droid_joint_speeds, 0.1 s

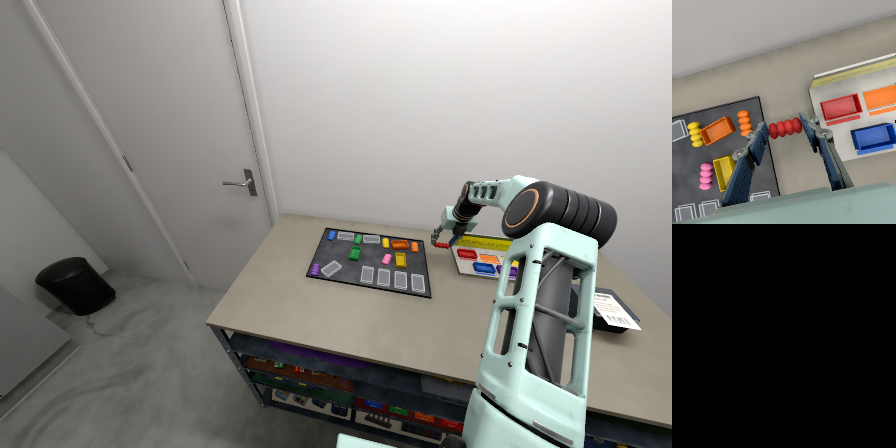R joints 22 54 16 65 -11 43 -7, 740 -140 83, 34 1 -94, 0 -100 -1, 56. Torso joints 365. Base. Camera 5 151 666, 79 15 -60, 18 -98 0

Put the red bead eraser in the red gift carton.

[0.31, 0.40, 0.07, -0.72, 0.07, 0.36, -0.48, 0.62, 0.000, 0.000, 0.000, 0.00]
